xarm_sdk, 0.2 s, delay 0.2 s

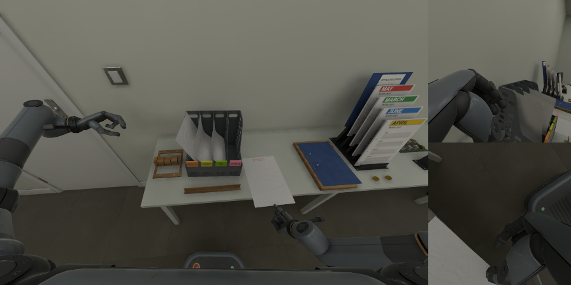R 349 -297 4, 87 24 -43, -42 -11 -90, 16, tips 17 24 124, 25 69 125, 6 44 75, -13 40 66. L 570 407 331, -16 -80 -57, -81 44 -39, 22, tips 16 -27 123, 25 -66 124, 6 -66 125, -13 -40 66. Base. Head 1 48. Camera 130 1 742, 67 1 -74, 1 -100 0
right.set_servo_cartesian([349.4, -297.4, 4.1, -115.5, 0.2, -74.8])
right.set_gripper_position(141)
right.move_thumb(17.1, 24.0, 123.6)
right.move_index(25.5, 68.7, 125.1)
right.move_middle(5.6, 44.1, 74.9)
right.move_ring(-13.1, 40.1, 66.5)
left.set_servo_cartesian([570.0, 406.6, 330.5, -145.8, -46.2, -144.3])
left.set_gripper_position(195)
left.move_thumb(16.4, -27.4, 123.4)
left.move_index(25.2, -65.9, 124.5)
left.move_middle(5.6, -66.0, 124.7)
left.move_ring(-13.1, -39.9, 66.4)
base.move(0.0, 0.0, 0.0)
head.move(0.6, 47.9)

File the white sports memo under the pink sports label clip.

right.set_servo_cartesian([382.7, -294.7, 5.0, -112.2, 0.2, -74.7])
right.set_gripper_position(140)
right.move_thumb(17.3, 23.2, 123.6)
right.move_index(25.7, 68.5, 125.0)
right.move_middle(5.6, 43.3, 74.3)
right.move_ring(-13.5, 40.1, 66.1)
left.set_servo_cartesian([569.5, 406.6, 330.9, -145.8, -46.2, -144.3])
left.set_gripper_position(197)
left.move_thumb(16.5, -27.3, 123.4)
left.move_index(25.0, -65.9, 124.5)
left.move_middle(5.6, -66.3, 124.9)
left.move_ring(-13.3, -39.9, 66.5)
base.move(-0.1, 0.0, 0.0)
